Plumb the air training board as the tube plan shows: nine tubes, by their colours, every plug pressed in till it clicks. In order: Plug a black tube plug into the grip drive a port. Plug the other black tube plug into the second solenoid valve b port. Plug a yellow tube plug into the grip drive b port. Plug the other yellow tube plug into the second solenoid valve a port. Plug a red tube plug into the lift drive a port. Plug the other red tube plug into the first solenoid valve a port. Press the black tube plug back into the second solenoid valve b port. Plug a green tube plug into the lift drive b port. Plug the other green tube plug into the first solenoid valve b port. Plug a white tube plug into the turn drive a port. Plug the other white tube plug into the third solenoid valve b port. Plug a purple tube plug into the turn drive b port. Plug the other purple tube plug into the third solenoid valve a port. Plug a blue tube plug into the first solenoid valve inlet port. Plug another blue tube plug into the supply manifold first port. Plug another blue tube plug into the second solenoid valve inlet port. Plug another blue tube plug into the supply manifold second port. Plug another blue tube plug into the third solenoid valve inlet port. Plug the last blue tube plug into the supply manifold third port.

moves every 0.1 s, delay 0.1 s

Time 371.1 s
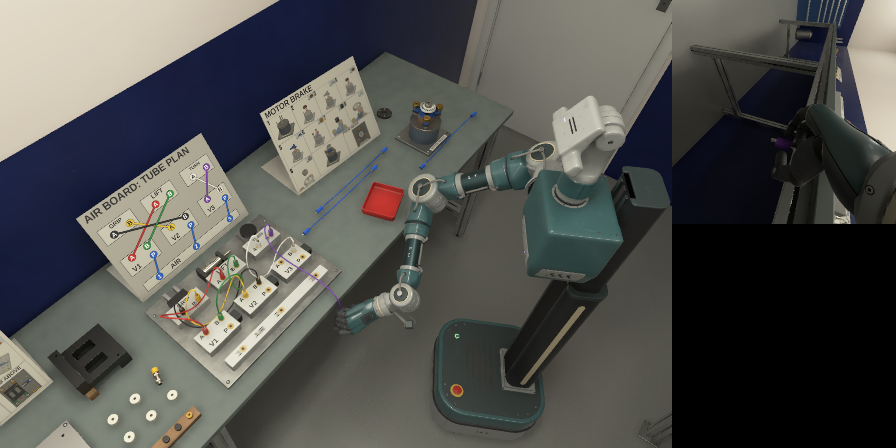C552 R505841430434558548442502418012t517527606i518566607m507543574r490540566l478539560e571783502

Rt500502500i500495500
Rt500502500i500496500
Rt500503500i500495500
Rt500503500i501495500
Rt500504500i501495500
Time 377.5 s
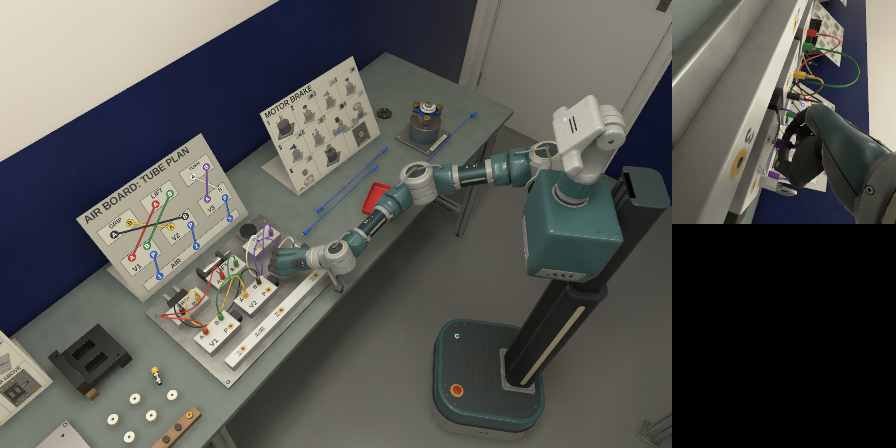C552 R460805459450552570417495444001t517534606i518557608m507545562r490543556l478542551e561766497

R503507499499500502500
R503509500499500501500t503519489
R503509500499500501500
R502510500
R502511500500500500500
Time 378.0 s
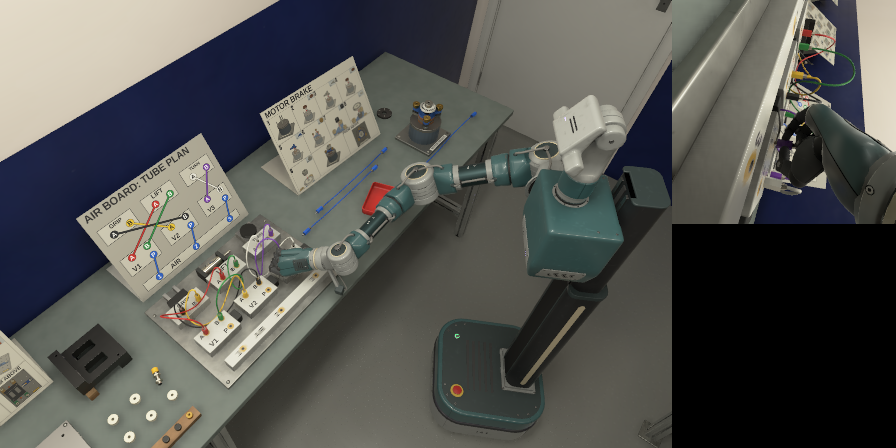C552 R460806459448551568417490444001t515535606i519557609m507545562r490543556l478542551e562767498

R502512500500500500500
R502512500
hold
R502509500
R503502499
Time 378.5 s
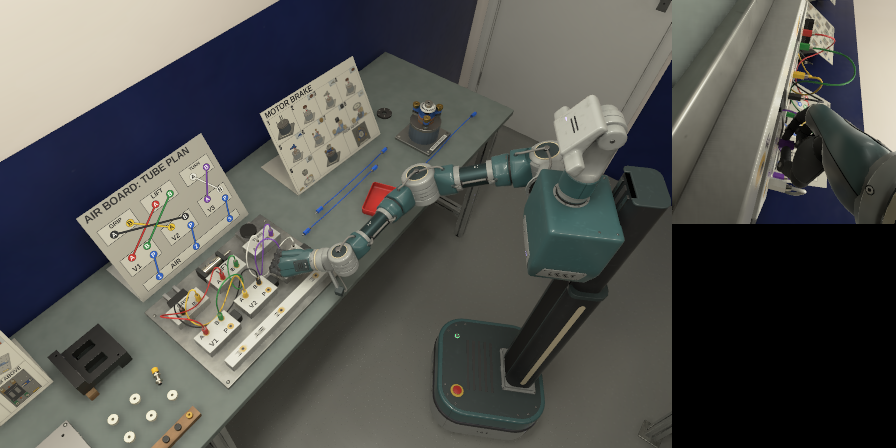C552 R460807459447551568418489444000t513536605i519557609m507545562r490543556l478542551e562769498

R503501499
hold
hold
R502501499
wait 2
R503501500499500501500
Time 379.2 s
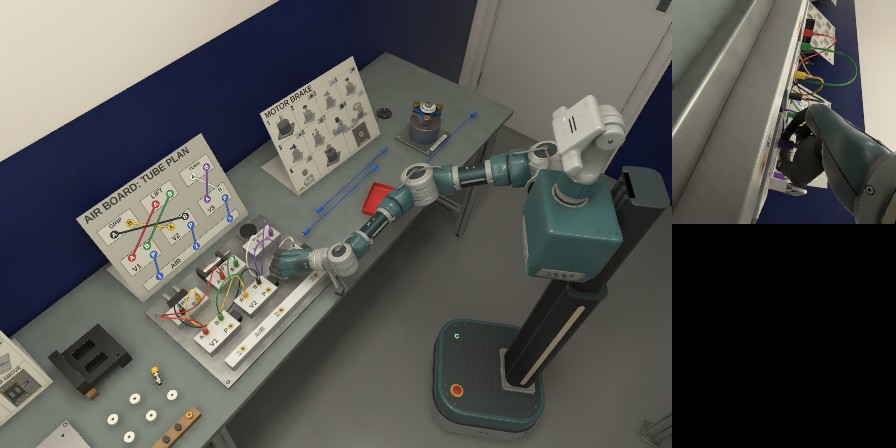C552 R460807459447551568418489444000t514536605i519557609m507545562r490543556l478542551e563768498

R503502500498500503500
R503503500498500503500
R502505500498500502500
R502507500499500502500
R502509500499500502500
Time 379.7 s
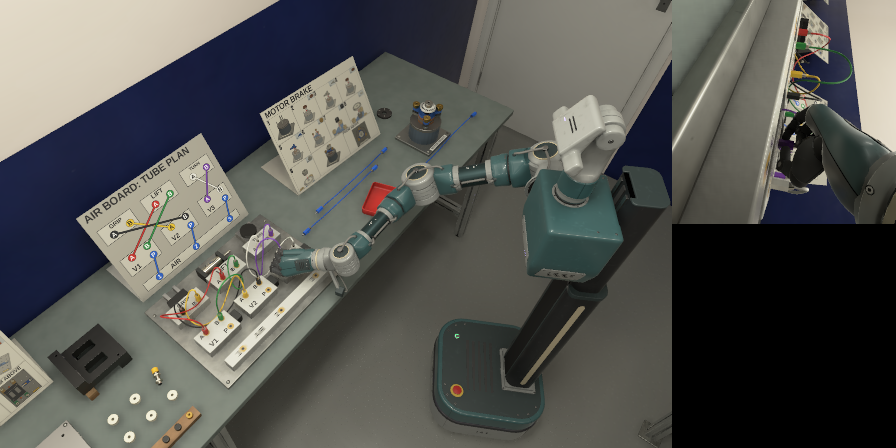C552 R460807459445551566418484445000t514536605i519557609m507545562r490543556l478542551e563770499

R502510500499500501500
R502512500499500501500
R502514500
R503515500
hold
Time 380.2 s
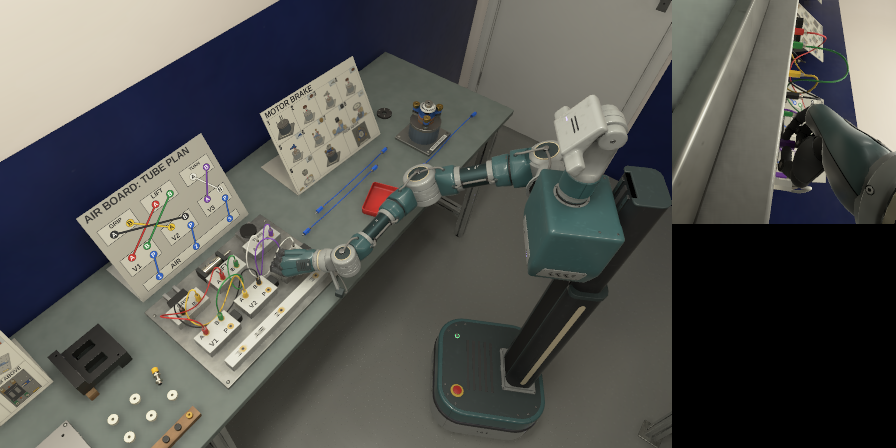C552 R460808459443550565419480445000t512536605i518558609m507545562r490543556l478542551e564771499

hold
R502510500
R502507500
R503506500
hold
hold
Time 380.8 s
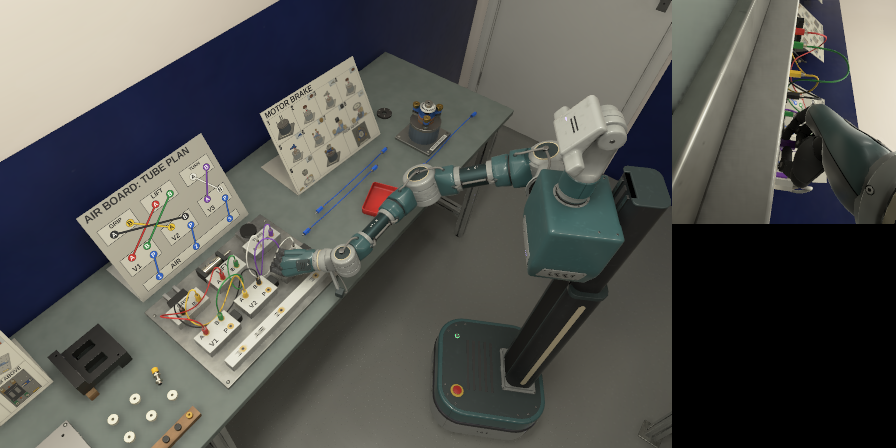C552 R460808459444550565419480445000t512537604i519558609m507545562r490543556l478542551e564771500

R502504499
R501502499t507512494i503485490m500499503r500499502l500499501
R501501499t506501501i501497496m500498507r500499503l501497503
R501499499500500499500t504494502i499506498m499500508r500498508l501498505
R501493500500500493500t504493503i499507499m499501507r500499505
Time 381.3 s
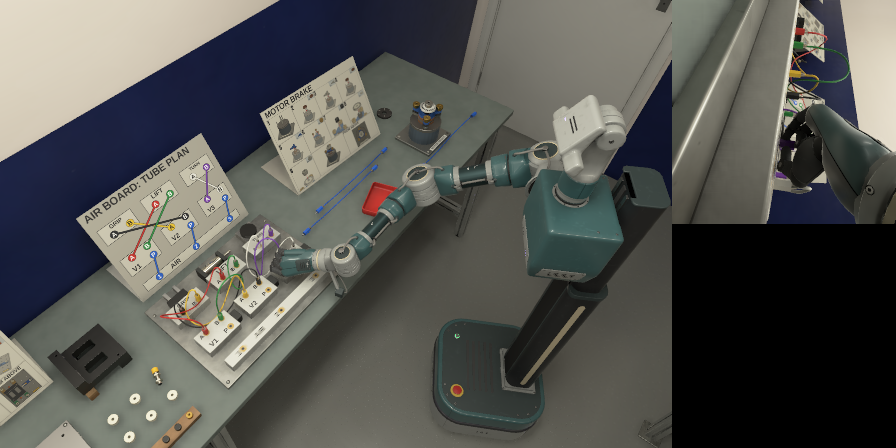C552 R460808459444550566419481445000t514536605i518558609m507544566r490542558l478541552e564771500

R500485500500500488500t503493502i499507500m500500502l500500502
R499480501500500486500t502496500i500503500m500500502r500500503l500500502e490477498
R500482500500499486500t500500499m500500502r500500503
R500488500500499490500i500499500m500500503
R501495499r500500502l501500502
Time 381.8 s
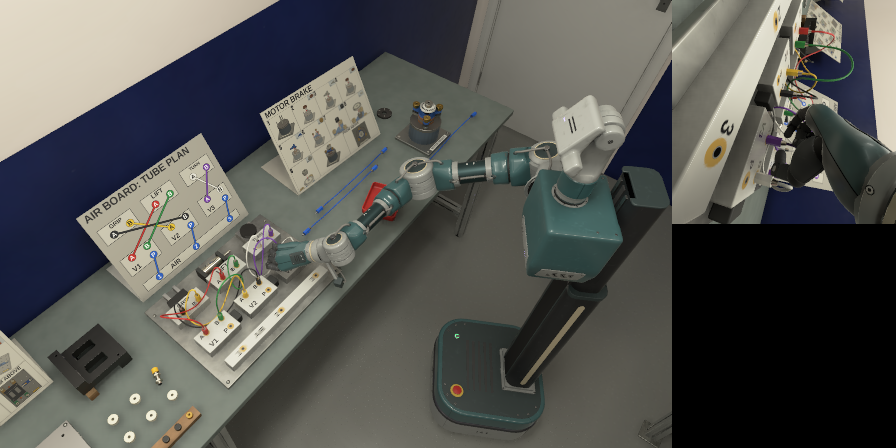C552 R460802460454560565417497445011t518528607i518565607m506544573r490541565l478540557e561763500

Rr500499501
hold
Rt500501500i500499500
Rt500505499i501495500
hold
Rt500504500i500495500
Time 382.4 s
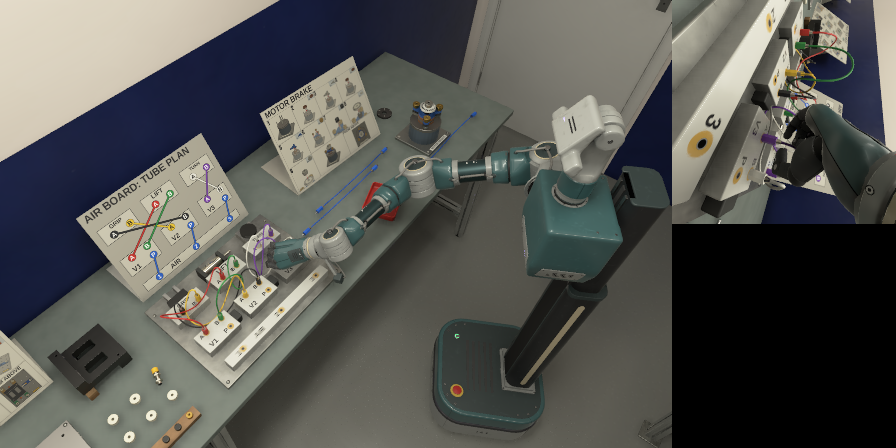C552 R460801459456562565417500444006t518532606i518562608m506544574r490540566l479540559e560762500

Ri500495500
Ri500495500
Rt500502500i501495500
Rt500503500i501495500
Rt500503500i501495500
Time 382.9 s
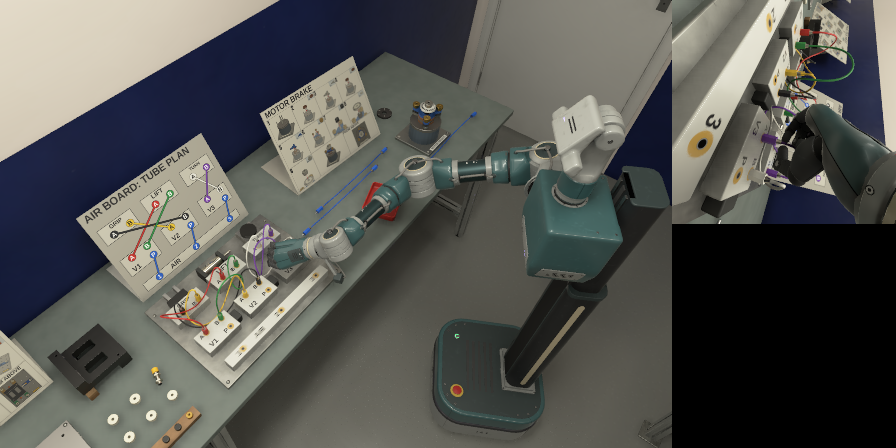C552 R460801459456562565417500444000t518536607i519555608m506544574r490540566l479540559e560762500

Rt500503500i500499500
Rt500504499
Rt500505499
Ri500500499
Rt500502499
Rt500502498i500496498m500500499r500500499
Rm500500497r500500497l500500498
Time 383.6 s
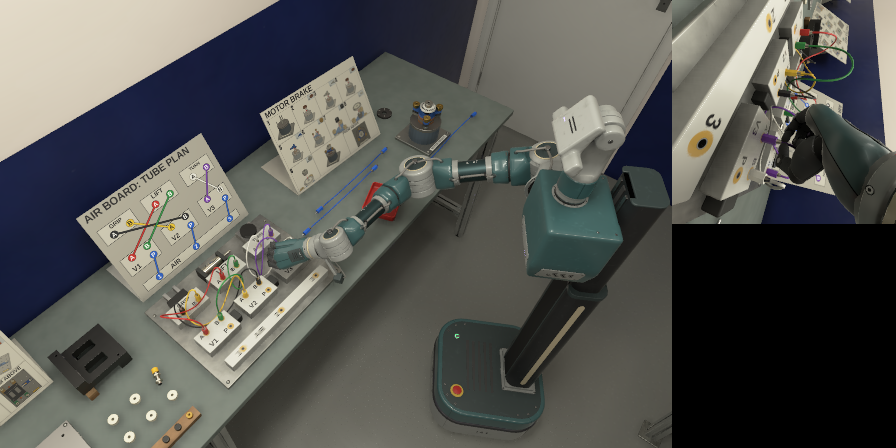C552 R460801460456562565417500444000t517539607i519555608m506544574r490540566l479540559e560762500

hold
Rm500500497r500500497l500500497
Rm500500497r500501498
Rm500500497r500501498
Rl500500499
Rr500501499
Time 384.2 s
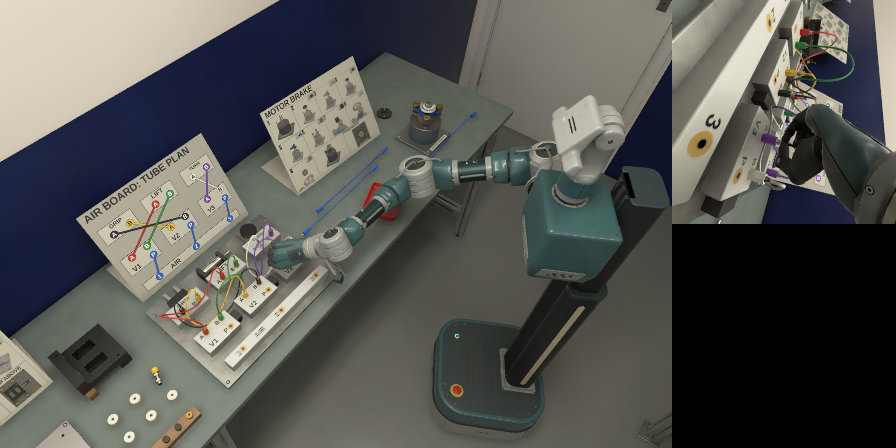C552 R460801459456562565417500444000t517539606i519554608m506544569r490541562l478540556e560762500

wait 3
R501500499
R501501499
R501503499
R502505499
R502506499t501503499m500500499r500500499l501501499
R502508500i501496498
R502509500t501504499i501495498m500500498r500500498l500501499
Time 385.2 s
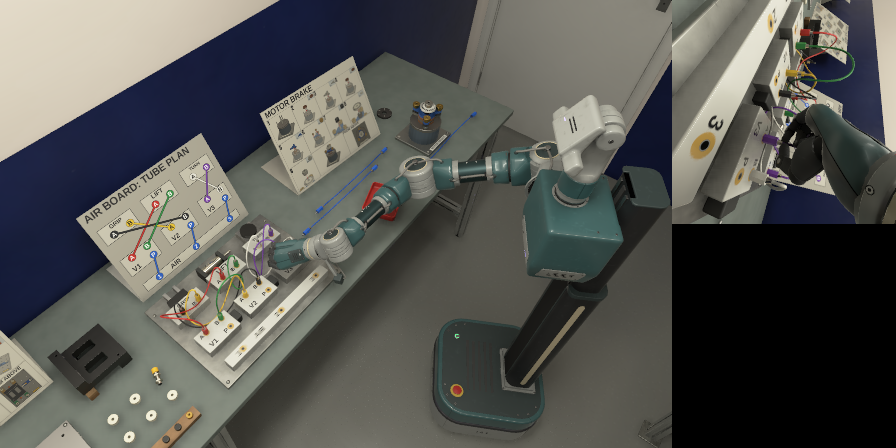C552 R460801459456562565417499444000t517539606i519554608m506544569r490541561l478540555e560762499

R502510500t502504498m500500497r500501498l500500498
R502511500t502505498i501494497m500500497r500501498l500501498
R501511500m500500497r500501498l500501498
Rm500501498r500501498
R502507500l500500499
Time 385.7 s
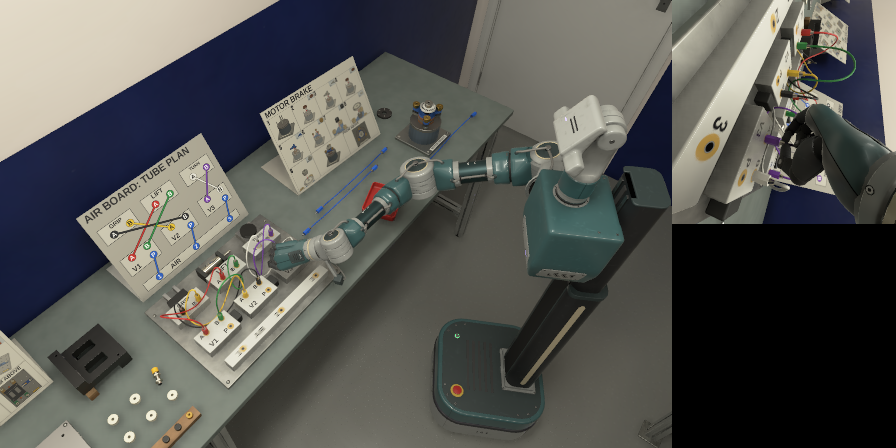C552 R460802459456562565417499444000t515539605i519555608m507544565r490542558l478541552e560763499

R502504500
hold
R502503500
hold
hold
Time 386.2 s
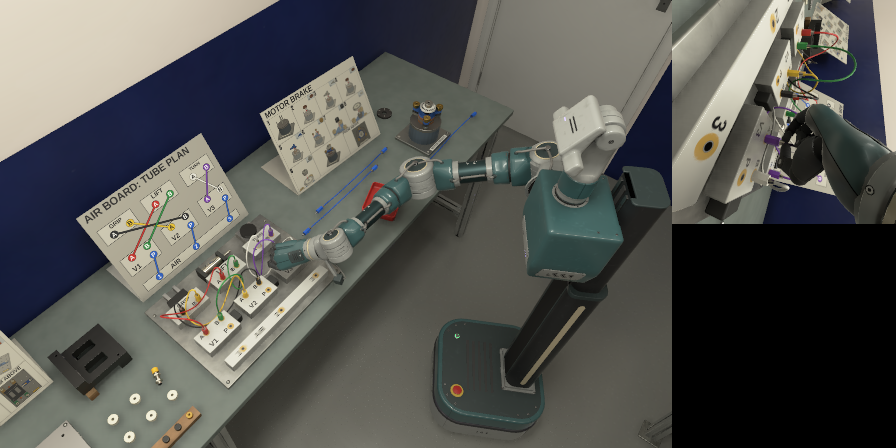C552 R460802459456562565417499444000t515539605i519555608m507545563r490543557l478541551e560763499

R502502499t503504499m500500499r500500499
R501500499t503501500i501497498m500499501r500499501l500500501
R501499499t502493501i499506499m500501504r500498504l501498503
Rt502489500i499513499m500499510r500498508l501497505
Rt501487502i498513500r500499504l501498506
Rt500491502r500500502
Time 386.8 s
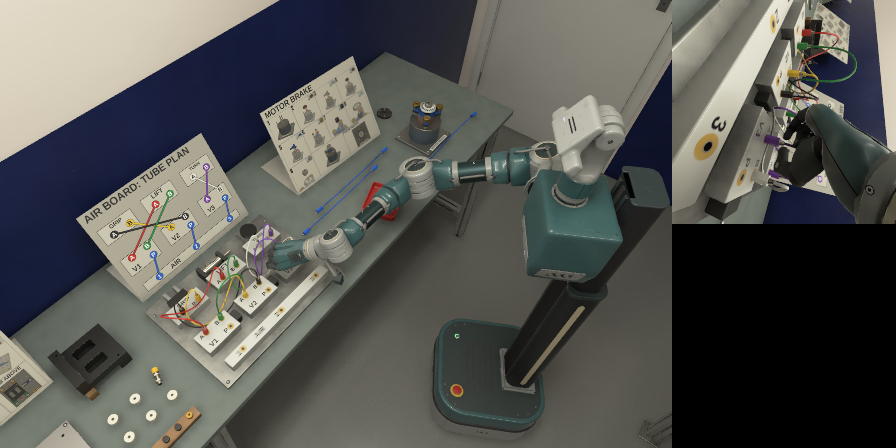C552 R460802459456562565417500444008t517531606i518564607m507544570r490541562l479539556e560763499

Rt500496500m500500503r500500502l500501503
R502498497l500500502
R508494488r500500502l500500501
R515485479r500500502
R516467476
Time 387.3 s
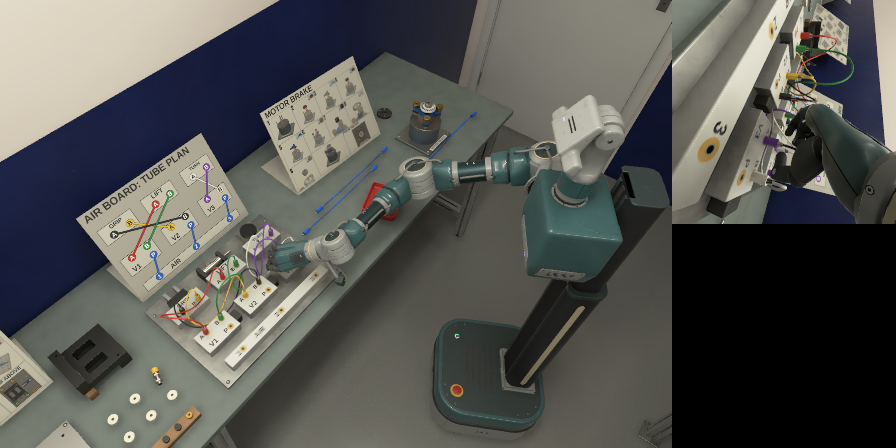C552 R462801457456562565417500444016t517525606i517569608m507544575r490541565l478539560e560763499

R513450480
R510438485e492471497
R508434490498501500500e492467498
R506431496494504500500e493465498
R505434502489508500500
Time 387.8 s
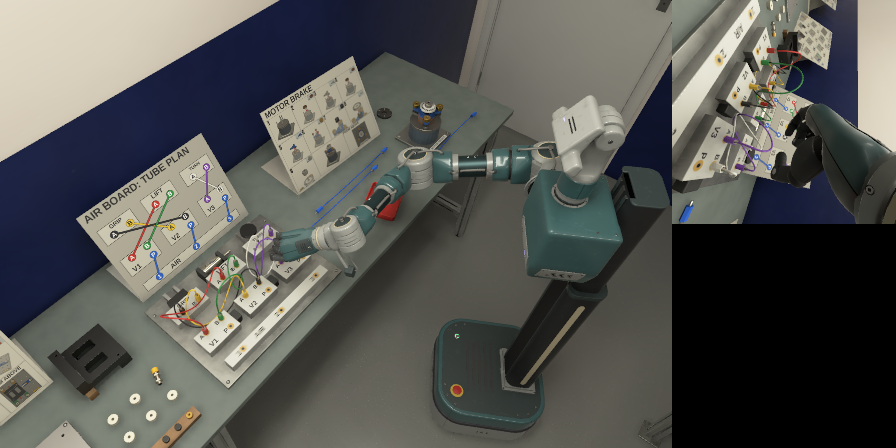C552 R468773449456563564417498445016t517525606i517569608m507544575r490541566l479539560e557752498

R502446511482513500500
R500461520476516501500
R498475526474518501500
R498482526474518501500
R498486526474518501500
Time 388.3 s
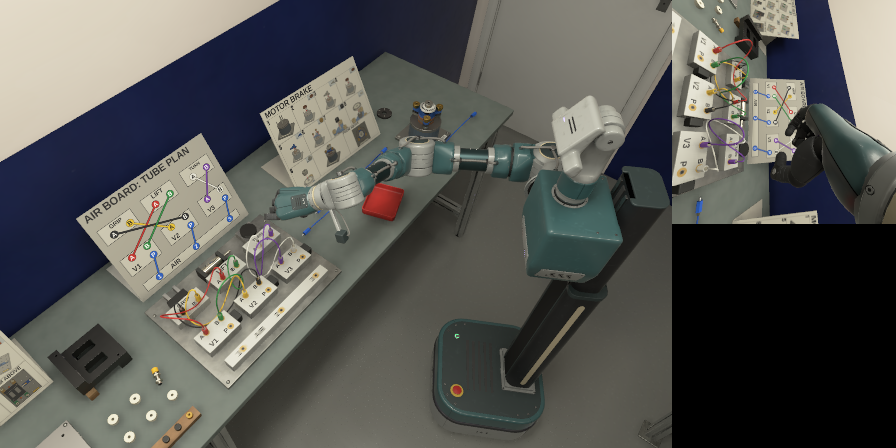C552 R468751457470584546406482472016t517525606i517569608m507544575r490541566l479539560e556742500

R498487526474518501500
R498487527474518501500
R498487527474518501500
R498487526474518501500
R499488527474518501500e504502513
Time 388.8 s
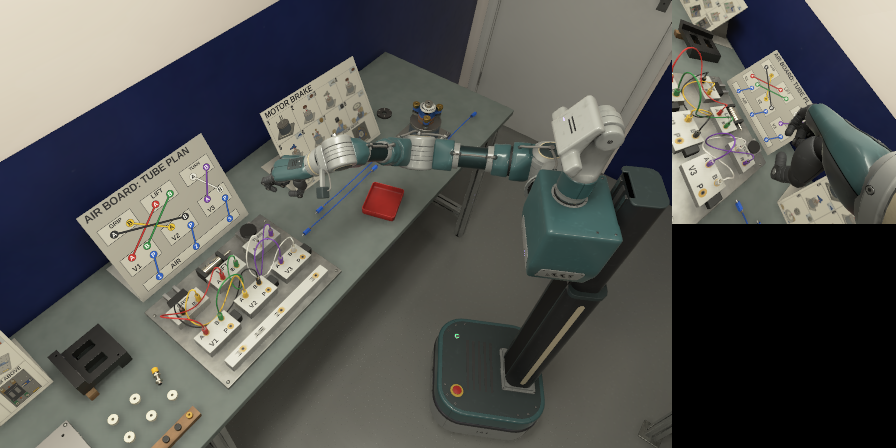C552 R467745470478597510404477514016t517525606i517569608m507544575r490541566l479539560e558744506

R499488526474517501500
R500488526474517501500
R500489524475517501500
R500490523477516500500
R500492518482513500500
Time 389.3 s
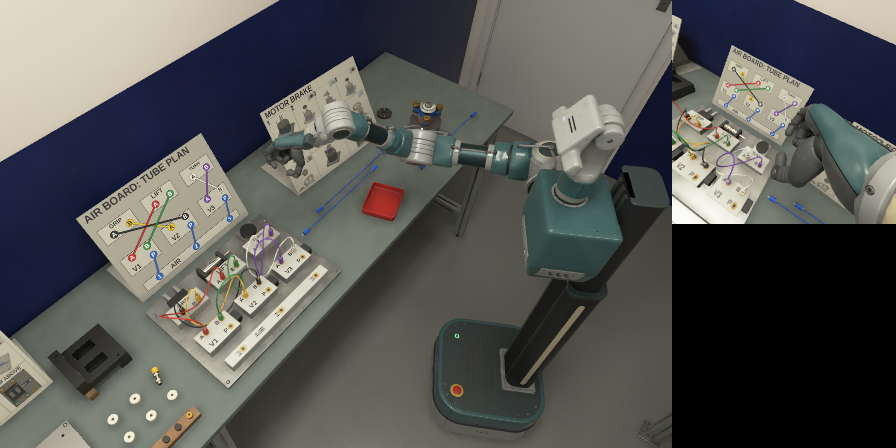C552 R466739482473592472414491551016t517525606i517569608m507544575r490541566l479539560e560746513

R500494512487509500500
R501497506493505501500
R501498501
R501499499
hold
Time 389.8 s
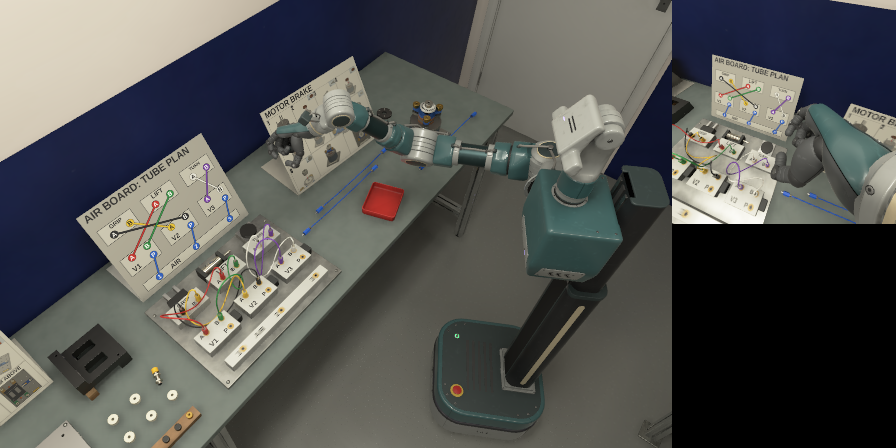C552 R465737487469586460421500561016t517525606i517569608m507544575r490541566l479539560e561748514

hold
hold
hold
R502499498
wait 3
B496498500
B484494500
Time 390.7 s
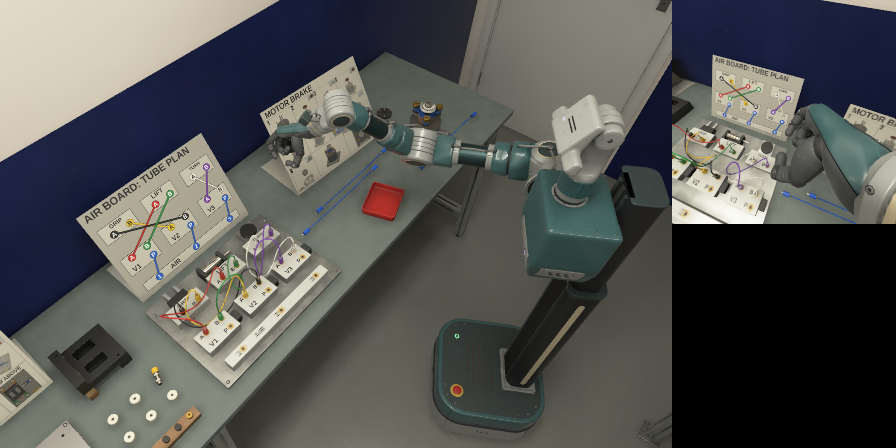C552 R465736487469586460421500561016t517525606i517569608m507544575r490541566l479539560e561748514

B469488500
B460484500
B460484499
B471488499
R495503497500500499500 B487495500
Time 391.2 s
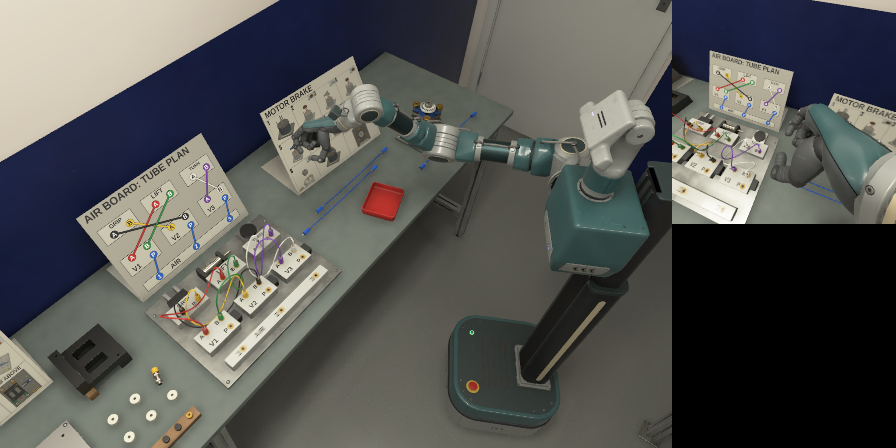C552 R484735492469586460421499561016t517525606i517569608m507544575r490541566l479539560e576748518

R494503496
hold
hold
hold
hold
